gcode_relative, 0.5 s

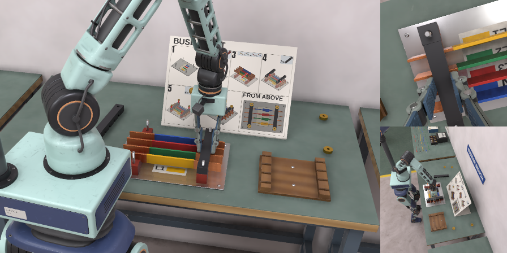R 360 -237 73, 0 -1 -100, -10 99 -1, 27. Base. Camera -726 -442 860, 81 19 -55, 25 -97 3

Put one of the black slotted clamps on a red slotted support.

G91 G1 X0.0 Y0.0 Z-0.9 A0.0 B0.1 C0.0 S39.6
